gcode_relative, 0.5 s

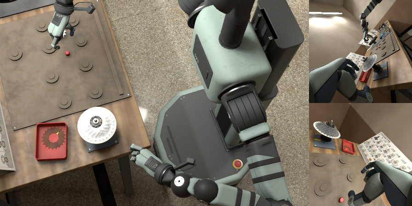R 525 -257 1005, -6 14 -99, 83 56 3, 36, tips 13 5 97, 13 72 96, 5 37 62, -8 34 55. L 405 207 1000, 27 -39 -88, -50 73 -48, 31, tips 13 -9 91, 13 -69 91, 5 -37 62, -8 -34 56. Base. Camera 506 592 2453, -13 -35 -93, -95 31 1

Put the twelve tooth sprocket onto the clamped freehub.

T1 G91 G1 X7.2 Y-89.5 Z-67.0 A3.3 B3.3 C0.6 S37.0
T1 M100 (thumb) 0.1 -0.2 -1.9
T1 M100 (index) -0.3 1.2 0.0
T1 M100 (middle) 0.0 -0.3 0.5
T1 M100 (ring) 0.0 0.1 1.4
T2 G91 G1 X0.1 Y-0.4 Z0.0 A0.0 B0.0 C0.0 S30.6
